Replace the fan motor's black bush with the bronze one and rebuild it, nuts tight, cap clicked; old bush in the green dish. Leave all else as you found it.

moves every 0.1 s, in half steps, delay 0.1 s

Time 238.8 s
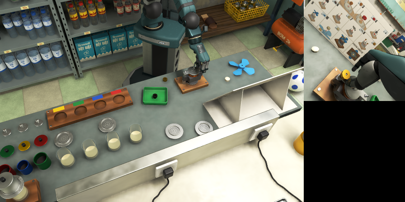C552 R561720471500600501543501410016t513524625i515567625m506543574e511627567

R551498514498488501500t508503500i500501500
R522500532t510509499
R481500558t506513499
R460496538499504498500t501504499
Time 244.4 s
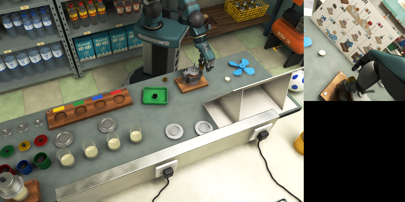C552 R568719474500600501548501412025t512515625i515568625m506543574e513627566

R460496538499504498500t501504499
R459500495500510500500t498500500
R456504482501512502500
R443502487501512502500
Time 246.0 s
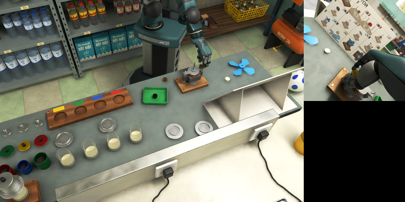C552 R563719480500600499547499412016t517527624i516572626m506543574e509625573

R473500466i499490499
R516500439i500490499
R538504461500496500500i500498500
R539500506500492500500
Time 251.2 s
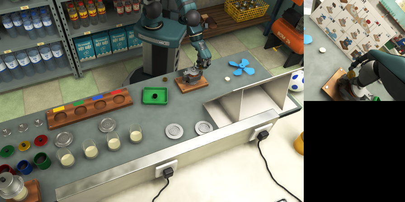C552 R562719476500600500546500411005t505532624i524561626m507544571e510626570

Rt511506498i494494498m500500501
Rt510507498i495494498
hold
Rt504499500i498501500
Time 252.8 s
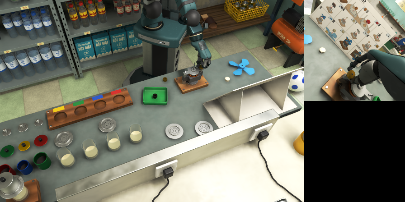C552 R562719476500600500546500411001t502535625i528558626m507544572e510626570

Rt508503499i495496498
Rt510503499i494497498
Rt511504499i494496498
Rt511505499i493495498
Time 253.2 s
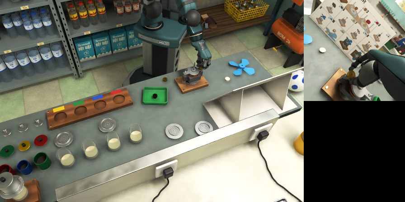C552 R563719476500600500546500411006t505532624i523562626m507544572e510626570

Rt511507498i494494498
Rt510508498
Rt506500500i498501500
Rt504498500i499503500
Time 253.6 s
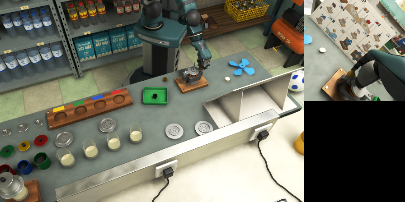C552 R563719476500600500546500411010t514529625i515564626m507544572e510626570

Rt502496500i499505500
Rt498496499i501504499
Rt491499500i507501500
Rt486503500i513497500
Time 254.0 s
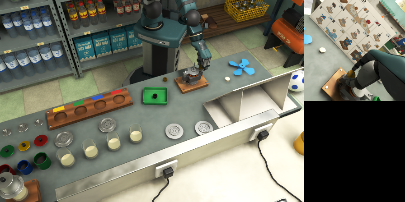C552 R562719476500600500546500411016t515525625i516568625m507544572e510626570

Rt485507500i514493500
Rt491508499i509492499
Rt499509499i502492499
Rt505509500i496492499
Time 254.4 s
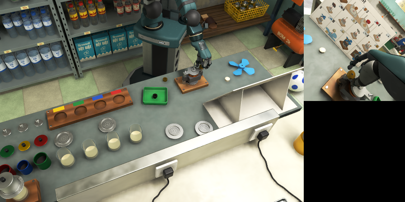C552 R562719476500600500546500411006t499532624i531561625m507544572e510626570

Rt507509500i495492499
Rt507505500i495495499
Rt508504499
Rt508504499i495496498
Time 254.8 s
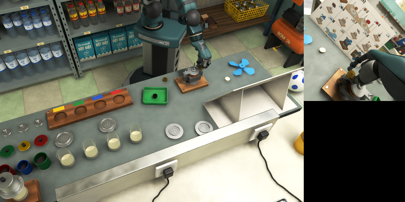C552 R562719476500600500546500411002t502535625i528559626m507544572e510626570

Rt509504499i494496498
Rt511504499i494496498
Rt512504499i494496498
Rt512506498i494495498
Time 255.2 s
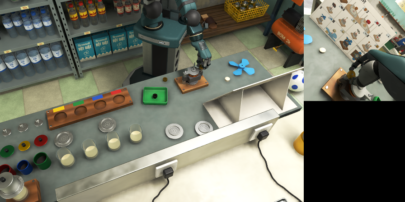C552 R563719476500600500546500411007t506532625i522562626m507544572e510626570

Rt510507498i495494498
Rt509508498
Rt505506498i499495498
Rt504500499i499501499
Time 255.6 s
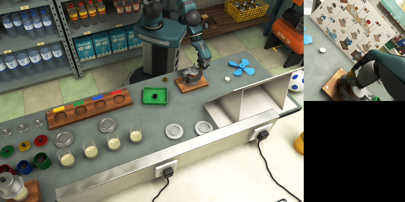C552 R563719476500600500546500411009t513530625i516564626m507544572e510626570

Rt504496500i499505500
Rt503496500
hold
Rt499498500
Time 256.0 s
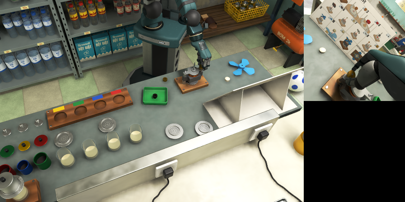C552 R562719476500600500546500411015t516526624i515568625m507544572e510626570

Ri501501500
Rt500501500i501500500
Rt499500500m500500501
Rm499500502
hold
R500492500m500499501
R500476500
R492456501497500499500t500497500i499503500
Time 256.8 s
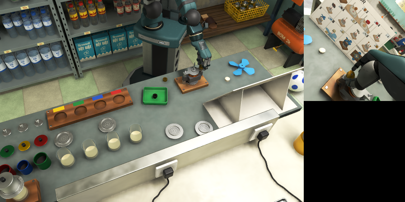C552 R562718476500600500546500411016t515525624i516569626m506544574e510626570

R472434501497504499500
R444432501500510500500
R416458502502518499500
R399490503502522499500
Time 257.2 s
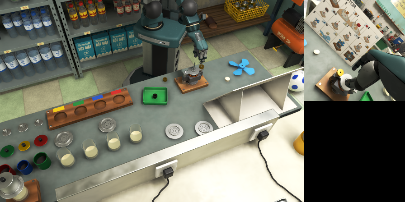C552 R555706477500600498541498409020t515522624i515571626m507543574e506625577

R395518502503524501500
R395538502503524501500
R400554500501522502500
R408568501501520502500
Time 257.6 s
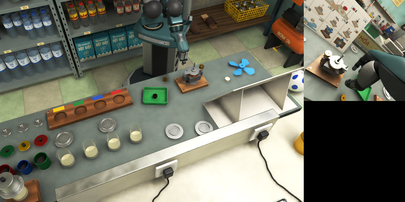C552 R534710477501600500524500403020t515522624i515571626m507543574e503624584

R420582500501518502500
R437588500500516500500
R459584500500510500500
R477566501501504502500
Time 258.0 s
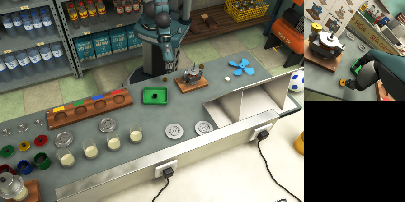C552 R520727478501600500512500401020t515522624i515571626m507543574e503624579

R489536500
R494512500
hold
hold
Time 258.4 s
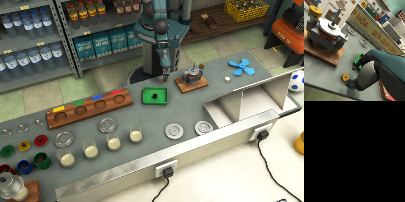C552 R518734478500600500511500401020t515522624i515571626m507543574e503625573

R500500500
hold
R500510500
R500530500
R500544500
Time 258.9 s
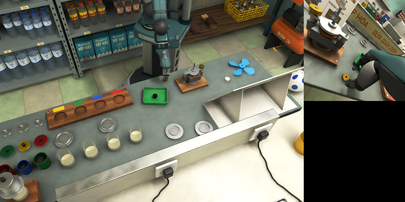C552 R518736478500600500511500401020t515522624i515571626m507543574e503625573

R500542500
R500530500
R500514500
hold
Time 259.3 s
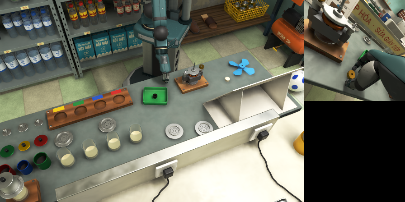C552 R518743478500600501511501401020t515522624i515571626m507543574e504626566

hold
Rt500506500i500494500
hold
Ri500494500
R500502500t500504500i500494500
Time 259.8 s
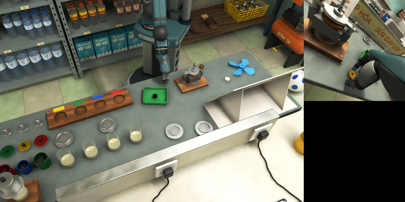C552 R518743478500600500511500401014t515526624i515567626m507543574e504627566

Rt500504500i501494500
Rt500500499i500497499
Rt500504499i501494498m500500499
Rt501506498i501492497m500500497
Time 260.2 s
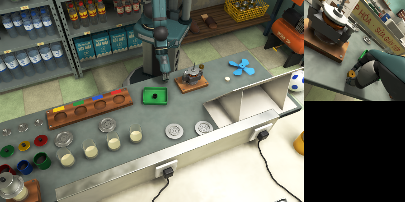C552 R518743478500600500511500401011t515528625i515564626m507543574e504627566

Ri501494498
Rt501507499m500500497
Rm500500497
Rm500500497
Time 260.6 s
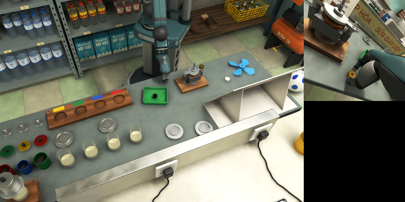C552 R518744478500600500511500401010t515528624i515563625m507543570e504627566

hold
R500496500m500500497
R500490500
R502474499
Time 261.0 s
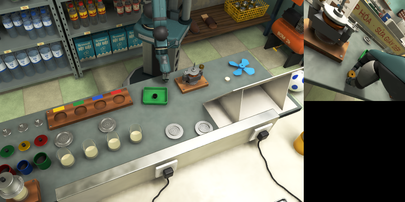C552 R518743478500600501511501401010t515528624i515563625m507543567e504627566

R509446496500498500500m500501498
R522424491500496500500
R541412483500490500500
R559410476500486500500
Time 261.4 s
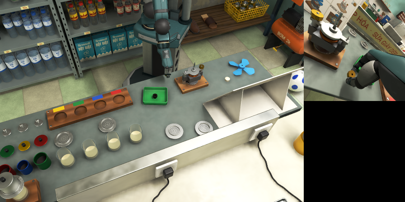C552 R521731476500600500514500401010t515528624i515563625m507544565e504625573

R572416470500484500500
R576432469500484500500
R572458470499486498500
R560480477499490498500
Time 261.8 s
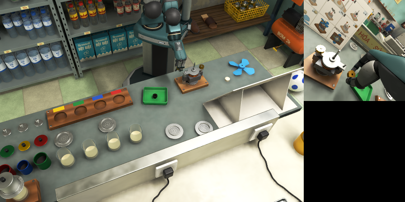C552 R535715470500600500525500403010t515528624i515563625m507544565e505625575

R534494488
R512502497
hold
hold
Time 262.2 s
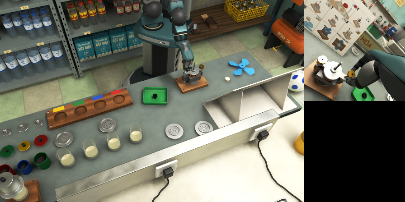C552 R541714468500600500528500404010t515528624i515563625m507544565e506625572

hold
hold
R502504499503498501500
R502508499504496505500
R500512500
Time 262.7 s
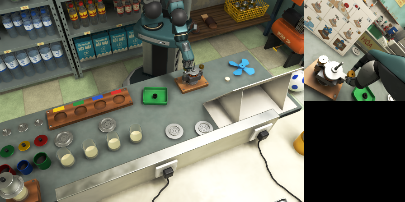C552 R542714468499600501529501404010t515528624i515563625m507544565e506625571

R500514500
R500516500
R500518500
hold
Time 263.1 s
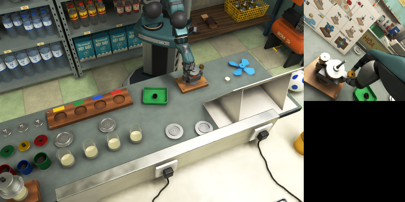C552 R542718468498600502530502405010t515528624i515563625m507544565e507626569

hold
R500500500
hold
Rt501505498i501496499
Rt500502500i500499500
Rt500499500i500501500
Rt500497500i500503500
Rt500497500i500504500
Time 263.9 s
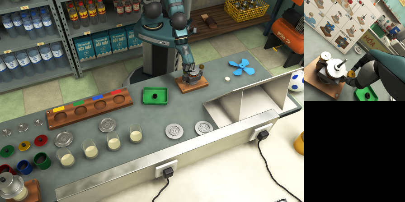C552 R542719468498600502530502405012t515527625i515564625m507544565e507626569

Rt500497500i500503500
Rt500499500m500499503
Ri500501500m500500506
Rm499499507
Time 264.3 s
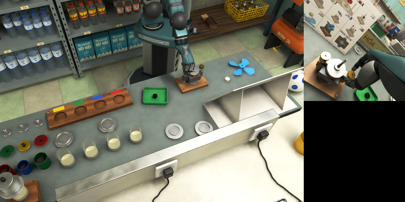C552 R542719468498600502530502405016t515524624i515568625m507544566e507626569

Rm499500506
Rm500499503
Rm500500502
hold
R503500503500500500500
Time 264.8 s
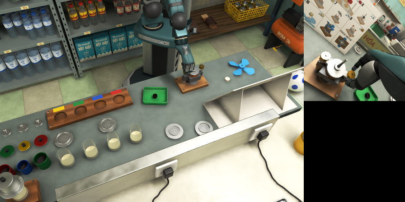C552 R542719468498600502530502405016t515524624i515569625m506543573e507626569

R518502517499496498500
R529502529497494497500
R502502521497500497500
R467500505499508498500
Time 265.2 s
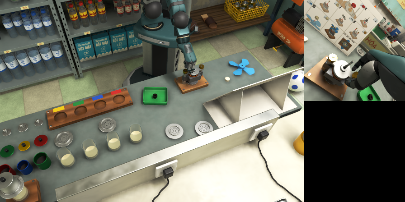C552 R545719471500600500532500405016t515524624i515569625m506543574e507626571

R449502502500512500500
R445502503500512500500
R471500471i499490499
R507500439i500490499
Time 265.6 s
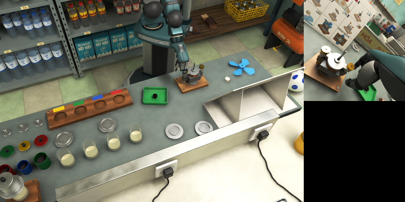C552 R536719471501600500525500403018t515524624i515572626m506543574e505625574

R531504455501496502500i500498500
R540500498500490500500i500501500
R548496511498488501500
R553498502500490500500t507504500
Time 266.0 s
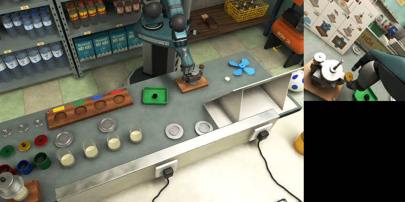C552 R542719465500600500529500404021t509519625i515568625m506543574e508627566

R527500528499494498500t509510499
R493498561t505512499
R467496546500504500500t501504500
R458500504500510500500t498500500
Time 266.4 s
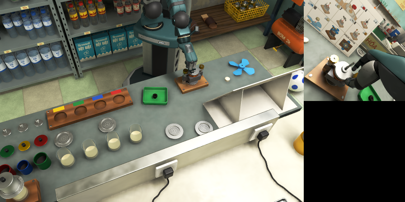C552 R545719473500600500532500405015t517526624i515569625m506543574e507626571

R450504490502512499500t498498500
R443502498503512501500
R466500471i499490499
R505502438i500489499
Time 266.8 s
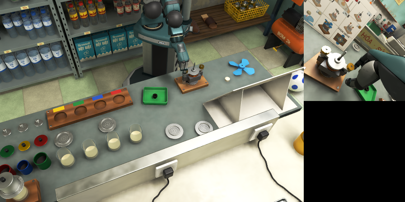C552 R536719471500600500525500403018t516525624i515573626m506543574e505625574

R529504455500496500500i500497499
R540500498500492500500i500501500
R550496510497488499500
R553498502497490499500t506503500
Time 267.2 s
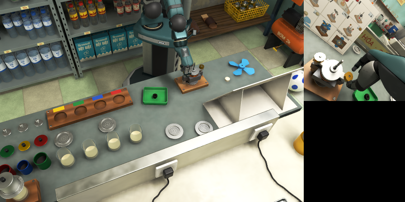C552 R542719465500600501529501404021t509520624i515568625m506543574e508627566

R527498528499494498500t508509500
R493498561t505512499
R467498546500504500500t501504500
R458500504500508500500t499500500
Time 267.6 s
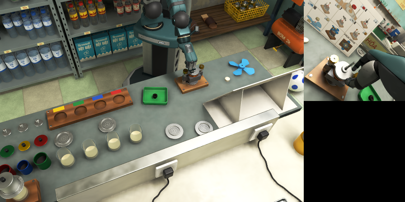C552 R545719473500600500532500405015t517526624i515569625m506543574e507626571

R450502490500512500500t498498500
R442502496502512499500i499496499
R466502471503508501500i499490499
R506502437i501489499
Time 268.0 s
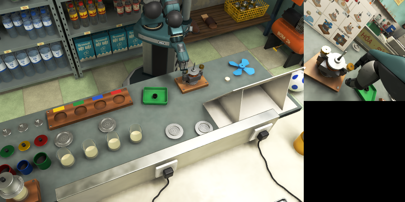C552 R536719471501600500525500403018t515525624i515572626m506543574e505625574

R531502455500496500500i500498500
R540500497498490501500
R550496510498488501500i500502500
R553498502500490500500t507504500
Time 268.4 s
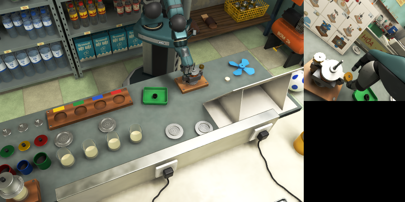C552 R542719465500600500529500404021t509520625i515568625m506543574e508627566

R527500530499494498500t509510499
R493500561t505512499
R466496544499504498500t501504500
R458498502500510500500t499500500
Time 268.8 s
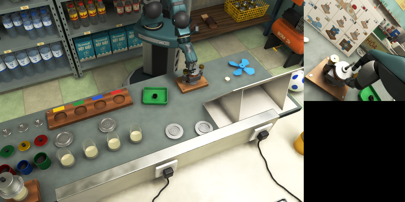C552 R545719473500600500532500405015t517526624i515569625m506543574e507626571

R450502490502512499500t498498500
R443502498503512501500
R469502472i499490499
R507502439i500490499
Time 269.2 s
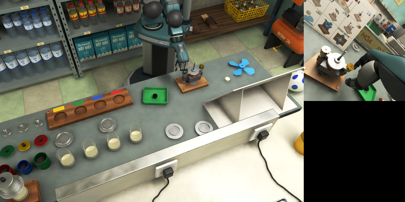C552 R536719471500600500525500403018t516525624i515573626m506543574e505625574

R529502455500496500500i500497500
R534500499498492501500i500501500
R521496526i500501500
R508500525500498500500i500501500
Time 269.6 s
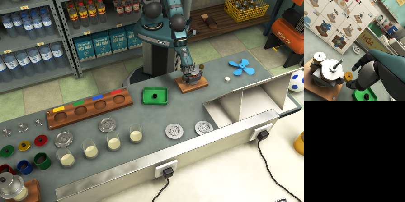C552 R541719465500600500528500404019t511522624i515568625m506543574e508627567

R500500515t505504500
R497500508t502502500
R499500503t500501500
Rt499500500
